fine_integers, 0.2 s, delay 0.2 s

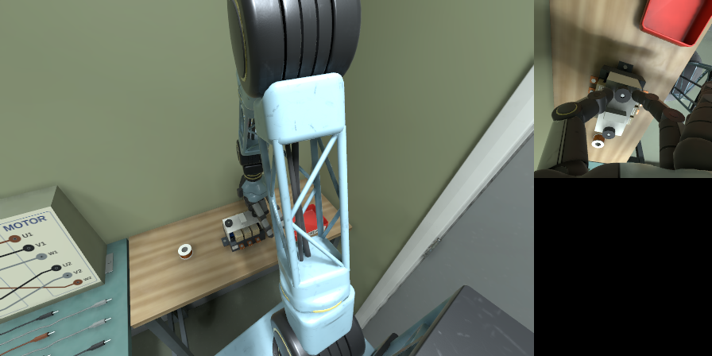R 499 -152 971, -1 -1 -100, -100 -6 1, 30, tips 0 -29 176, 30 124 157, 0 25 178, -30 124 157. Camera 8 153 1647, 61 -44 -66, -59 -81 0
49879,-15215,97086,22730,-21500,-82,3044,0,-2855,17583,3034,12440,15716,0,2518,17811,-3034,12442,15716

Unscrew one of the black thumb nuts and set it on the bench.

49913,-15148,97074,24038,-20013,-77,941,0,-1639,17290,3034,12140,15916,0,792,17325,-3034,12142,15916
